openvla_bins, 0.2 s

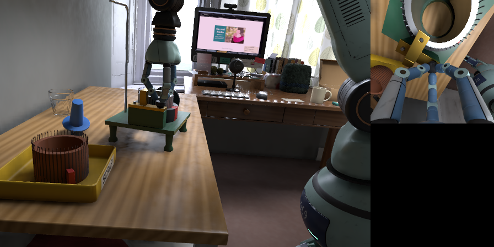R -67 -75 772, -8 95 30, 98 13 -14, 13, tips 0 -15 147, 12 8 146, -12 7 146. Base. Camera 320, 8 -95 -30

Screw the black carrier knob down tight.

128 120 126 129 110 123 52 128 123 128 132 131 128 123 131 128 128 128 128
